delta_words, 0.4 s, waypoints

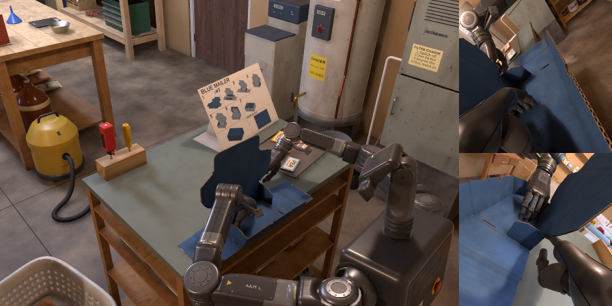R 165 993 1283, -11 99 -9, -79 -14 -60, 50, tips 27 83 87, 26 143 97, 5 154 101, -9 33 67, -20 34 63. L 65 998 1068, -8 99 7, -56 1 -83, 85, tips 14 4 124, 21 -96 125, 4 -96 125, -13 -96 122, -28 -97 106. Base. Camera 1874, 1 55 83, 100 -2 0

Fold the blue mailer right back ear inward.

R right 5 up 1 near 5 tipaway 0 open 1t500499500i504500499m500501497r500500500l501500500 L left 2 down 16 near 2 tipnear 1 close 2t501498500i500500500m500500500r500500500l500499501 B500500500
